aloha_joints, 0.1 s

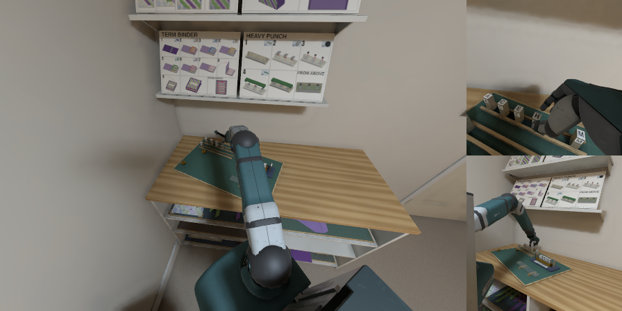R joints 20 61 67 3 47, 807 -238 74, 46 30 -84, 56 -83 1, 14, tips 15 26 124, 15 67 125, 6 43 74. Torso joints 663. Base. Head -30 44. Camera 12 132 770, 63 -36 -69, -50 -87 0
[0.353, 1.065, 1.172, 0.060, 0.826, 0.14, 0.015, 0.026, 0.124, 0.015, 0.067, 0.125, 0.006, 0.043, 0.074, 0.663, 0.000, 0.000, 0.000, -0.518, 0.759]

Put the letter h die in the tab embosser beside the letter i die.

[0.348, 1.091, 1.157, 0.048, 0.835, 0.07, 0.015, 0.031, 0.124, 0.015, 0.062, 0.125, 0.006, 0.043, 0.074, 0.663, 0.000, 0.000, 0.000, -0.518, 0.759]
